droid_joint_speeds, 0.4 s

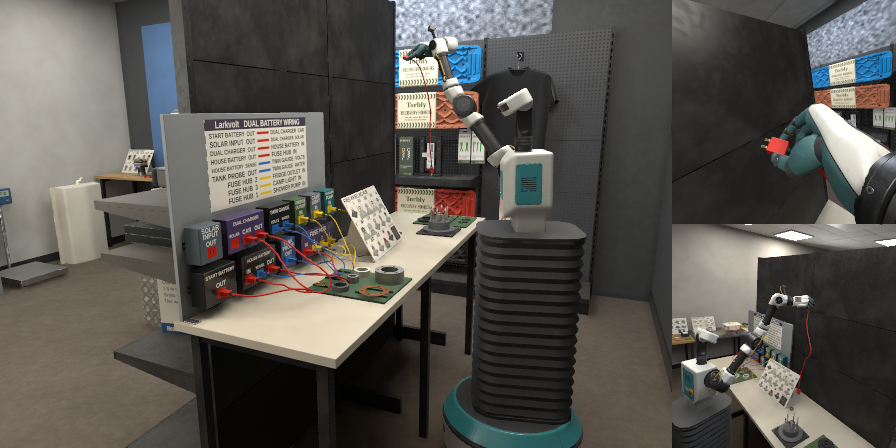R joints 140 14 24 -35 -72 52, 483 -501 1724, 87 -18 -45, 7 -88 47, 11, tips 16 28 124, 15 62 125, 7 45 63, -10 43 56, -22 41 51. Torso joints 334. Base. Camera 304 2011 1453, 21 -95 -21, -98 -21 -2

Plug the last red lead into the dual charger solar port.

[0.03, -0.02, 0.00, -0.03, 0.05, 0.00, 1.00, 0.000, 0.000, 0.000, 0.000, 0.000, 0.000, 0.000, 0.000, 0.000, 0.000, 0.000, 0.000, 0.000, 0.000, 0.000, 0.000, 0.000, 0.000, 0.000]
